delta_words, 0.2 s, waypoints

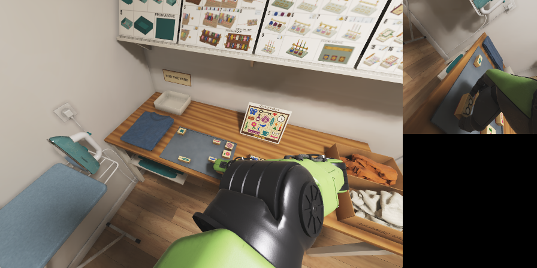R 113 772 397, 16 94 32, -92 2 39, 31, tips 15 15 125, 15 79 126, 6 43 72, -10 40 64. Base. Head -52 49. Camera 828, 0 75 66, 100 0 0

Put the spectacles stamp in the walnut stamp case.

R left 2 up 29 away 4 tipnear 2 cw 6 tipright 2 close 3t500502500i500499500m500500500r500500499 B500500500 E501500
